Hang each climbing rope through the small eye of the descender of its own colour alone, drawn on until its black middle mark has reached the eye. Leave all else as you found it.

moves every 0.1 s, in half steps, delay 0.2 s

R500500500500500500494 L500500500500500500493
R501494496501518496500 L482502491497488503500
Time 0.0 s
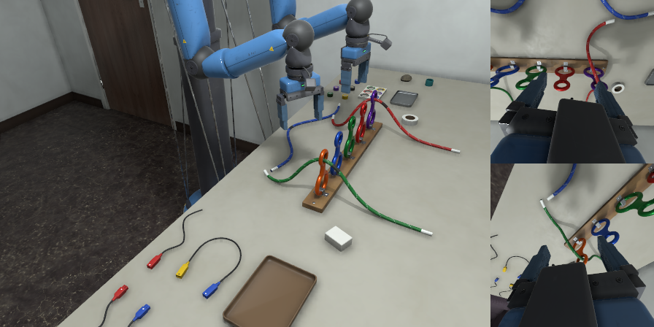C534 R532624477505600498594496534094e464591517 L582625534503600496569501573094e532591595

R505486489505548491488 L456506478494468509484
R506482485508566488500 L434508468492452512500
R506480485508568488486 L419510461491444516491
R506480485509568488500 L414512458492440521500
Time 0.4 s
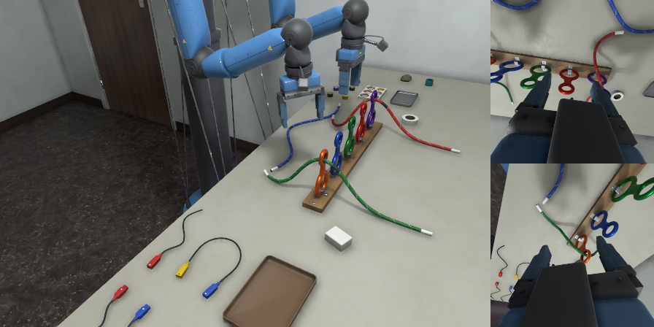C534 R533622476509600498599491510083e464591517 L576626530499600493555506583078e531591596

R508480486511568489495 L414512458492438521491
R508480486511568489500 L414512458494438523500
R508480486513568489494 L414512458495440526491
R506480485516568488500 L414512458499440527500
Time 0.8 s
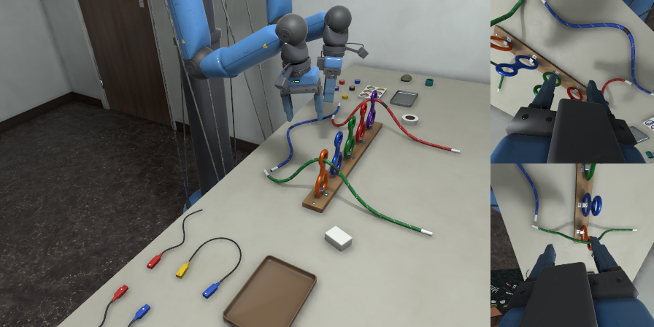C534 R534618472517598499589484458071e464591516 L557629521490598485511516598060e528591598

R506480485516568488494 L414510458499440527491
R506480485518568488500 L413510455500440529500
R506480485520566489494 L412512457502440530494
R506480485522566489500 L422508460503448528500
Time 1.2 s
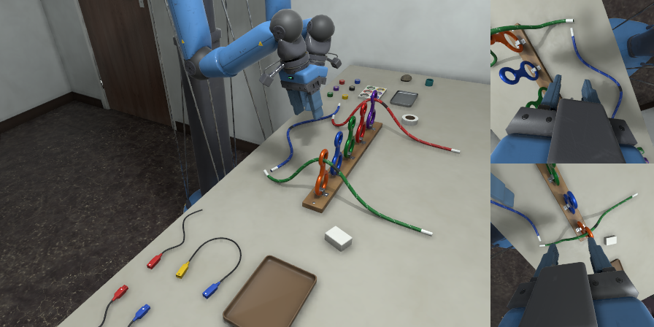C534 R536613469527596499548486413059e464591515 L535632510478595476456512589042e527592600

R508480486524566488494 L434508468503456526500
R508480486524564488500 L458504478502470517500
R506480485526564488495 L484502491
R508478486528564489500
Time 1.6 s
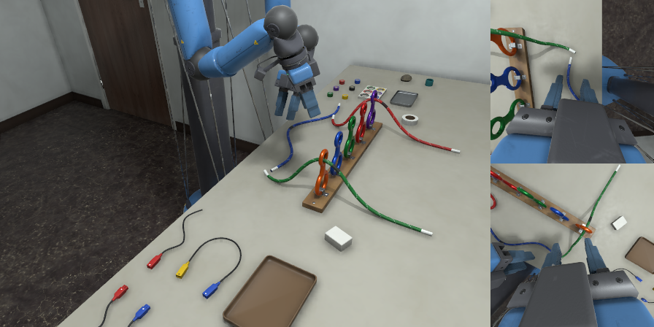C534 R538609465536593500498501400047e464590513 L521633503471591470428501570036e527592599

R508478486528564489494
R506480485530564489500 L500498500
R506480485532562490500
R505486489523544492500
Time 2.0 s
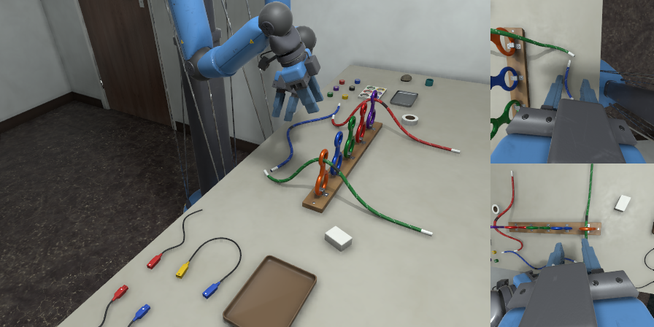C534 R539604462544590501452524416036e465590511 L520633503471591469428500569036e527592599

R502494494509520496500 L500500500
R500498500
hold
hold
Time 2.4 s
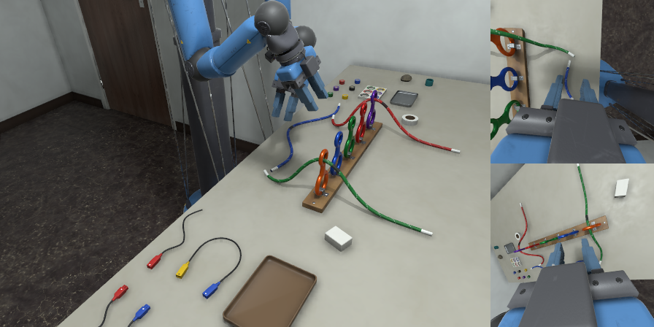C534 R540602460547588501437534430036e465590511 L520633503471591469428500569036e527592599

B500497506
B499490521
B499483537
B499480544
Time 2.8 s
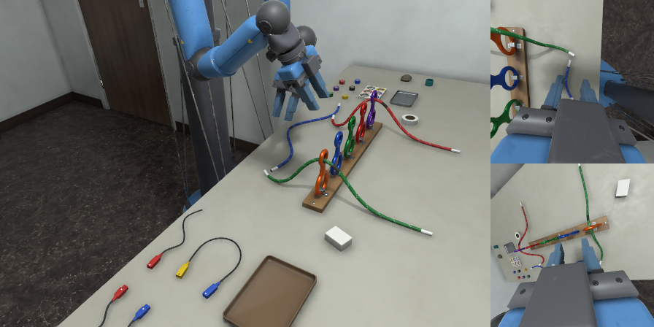C534 R542602462547588502439534428036e466590509 L522633503472591468426500567036e524592599

B499482540
B499488526
hold
hold
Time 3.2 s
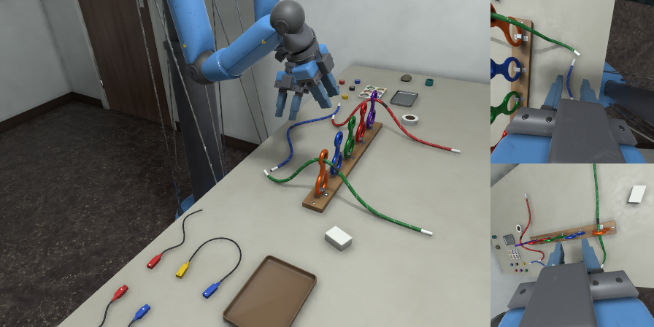C534 R549602463547588508448534422036e468590503 L523633502476591466419500559036e516592599

hold
hold
hold
hold
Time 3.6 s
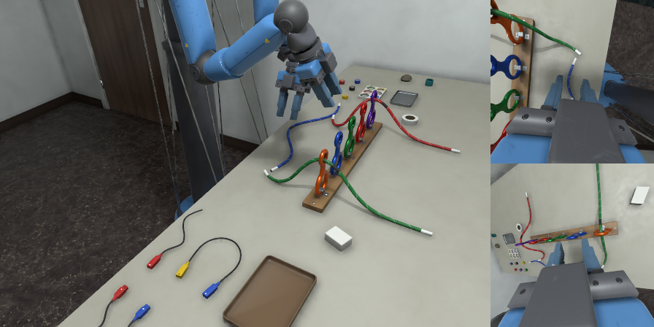C534 R550602465546588507448534422036e468590503 L524633504475591465419500558036e516592600

hold
hold
hold
hold
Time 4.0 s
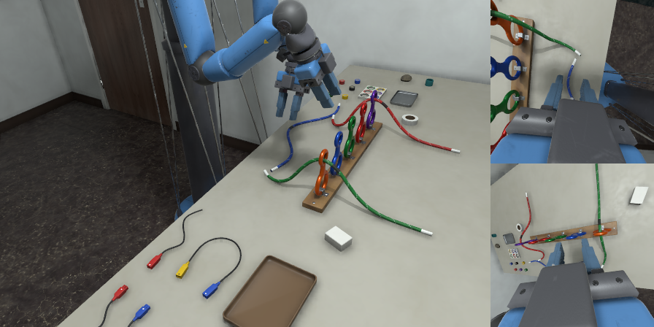C534 R549602464547588508448534422036e468590503 L524633503476591466419500558036e516592599

R500506500e500508500 L500506500e500508500
R498520499e500520500 L498520499e500522500
R498536499e500534500 L498536499e500534500
R500546500e498540501 L500546500e500540500
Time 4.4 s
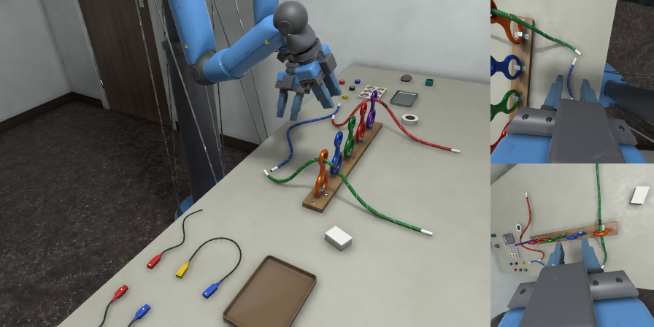C534 R550603464546588507448534422036e468591503 L524635503476591465419500558036e516592599

R502552501e497542503 L502552501e499542502
R502544501e498540501 L502544501e500540500
R500538500e500540500 L500540500e500540500
R498538499e500540500 L498538499e500540500
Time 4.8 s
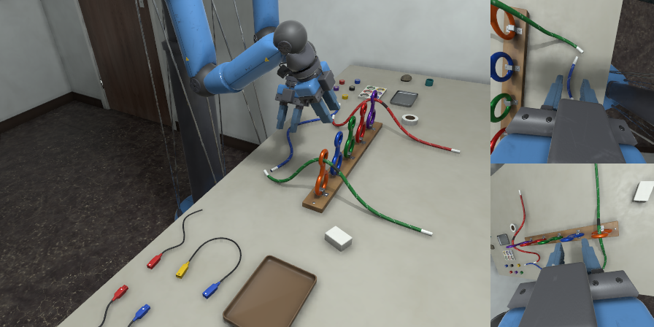C534 R550615464546588508448534422036e467601504 L524647503476591466419500558036e516603600

R498540499e500540500 L498538499e500540500
R500538500e500540500 L500536500e500540500
R500536500e502540499 L500536500e500540500
R500528500e505540495 L499528502e500540500
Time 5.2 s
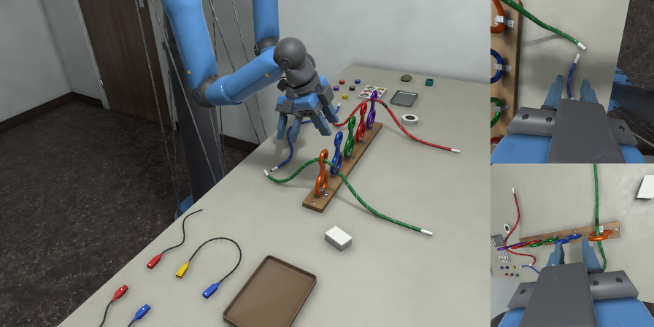C534 R549624464546588508448534422036e467610504 L524655503476591466419500558036e516612600

R500512500e505526495 L500514500e501526498
L500504500
hold
hold
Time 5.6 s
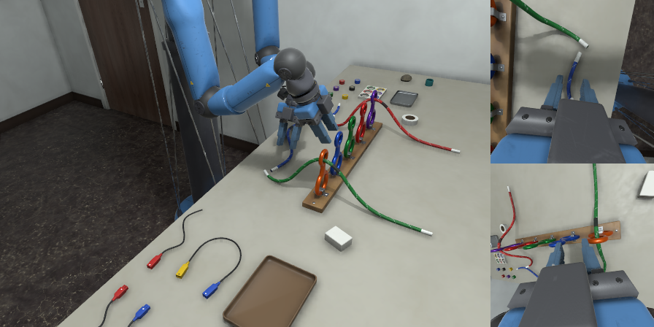C534 R550628464546588507448534422036e468616503 L524659503476591465419500558036e516618599

hold
L499520496500502500500
L500540492500504500500
L500542494500504500500
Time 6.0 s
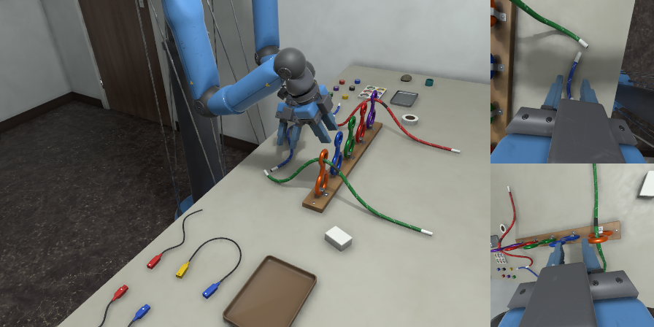C534 R549628464546588507448534422036e468616503 L524661503475591466419500559036e516617599

L499536496500502500471
L499532498
L500530500500500500464
L499518502
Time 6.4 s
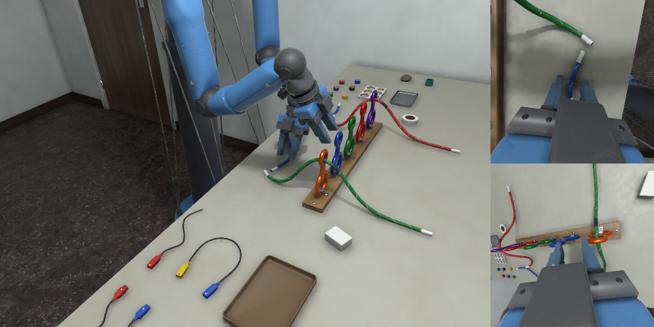C534 R549628464546588507448534422036e468616503 L524670502475591466420500560028e517617598

L500504500
hold
L500498500500496500500
L503484497499476504500
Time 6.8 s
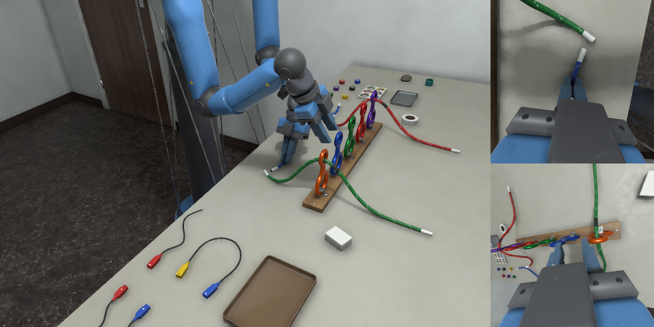C534 R549628464546588507448534422036e468616503 L524672502475591466420500561008e517617598

L506466493498456506500
L508458494498446506500
L508456494495446509500
L510458492493446511500
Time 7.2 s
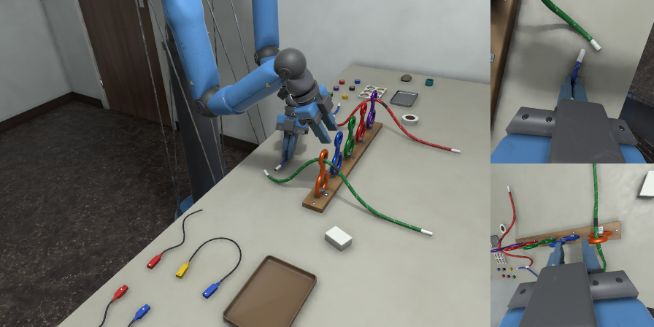C534 R549628464546588508448534422036e468616503 L525666501482590459406498535008e516617602

L513460491493446511500
L513460489492448512500
L513460489489448516500
L513460489487448517500
